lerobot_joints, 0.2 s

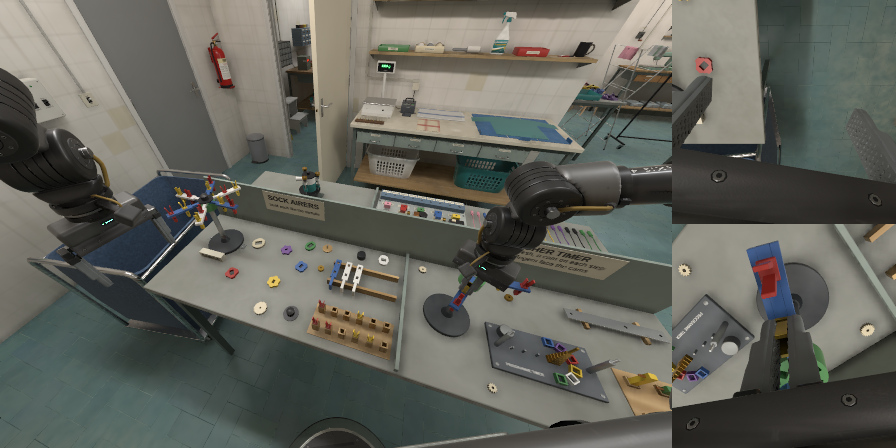R joints 116 55 -128 131 -69 1 -147, 395 -363 1127, 0 0 -100, 78 62 0, 8. L joints 135 47 -126 119 -75 25 -151, 449 353 1270, 0 0 -100, -81 59 0, 110. Torso joints 922. Base. Camera 133 -8 1623, 72 -7 -69, -10 -99 0
{"right_j1.pos": 116.4, "right_j2.pos": 54.8, "right_j3.pos": -127.7, "right_j4.pos": 130.5, "right_j5.pos": -68.7, "right_j6.pos": 1.4, "right_j7.pos": -147.3, "right_grip.pos": 7, "left_j1.pos": 134.9, "left_j2.pos": 47.2, "left_j3.pos": -126.1, "left_j4.pos": 118.8, "left_j5.pos": -75.4, "left_j6.pos": 24.9, "left_j7.pos": -150.9, "left_grip.pos": 100, "t1.pos": 922.2, "forward.pos": 0.0, "left.pos": 0.0, "turn_left.pos": 0.0}

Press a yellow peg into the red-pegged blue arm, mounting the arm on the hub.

{"right_j1.pos": 115.1, "right_j2.pos": 55.0, "right_j3.pos": -127.2, "right_j4.pos": 130.3, "right_j5.pos": -68.6, "right_j6.pos": 0.5, "right_j7.pos": -147.5, "right_grip.pos": 0, "left_j1.pos": 134.9, "left_j2.pos": 47.2, "left_j3.pos": -126.1, "left_j4.pos": 118.8, "left_j5.pos": -75.4, "left_j6.pos": 24.9, "left_j7.pos": -150.9, "left_grip.pos": 100, "t1.pos": 921.9, "forward.pos": 0.0, "left.pos": 0.0, "turn_left.pos": 0.0}
